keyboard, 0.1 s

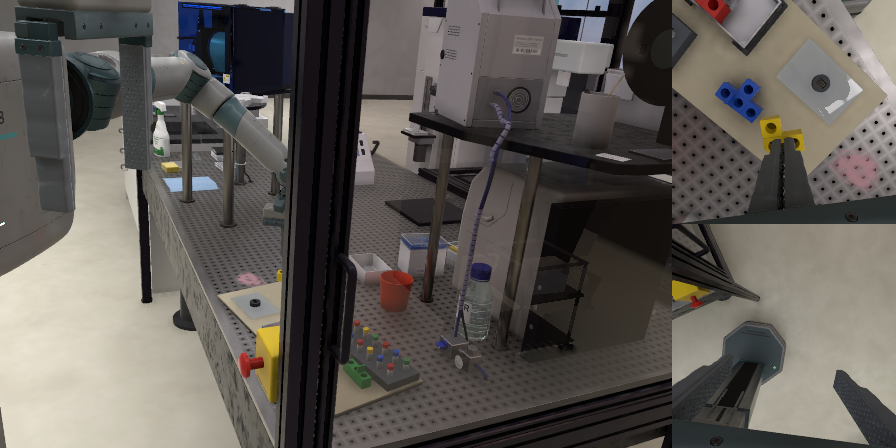R -199 150 505, 0 100 0, -14 0 -99, 128. L -82 637 1410, 1 100 1, -100 1 10, 3. Base. Camera 1597, 2 34 94, 100 -7 0

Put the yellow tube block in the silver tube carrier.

R> d1 L> d2 f1 s27 q6 x3
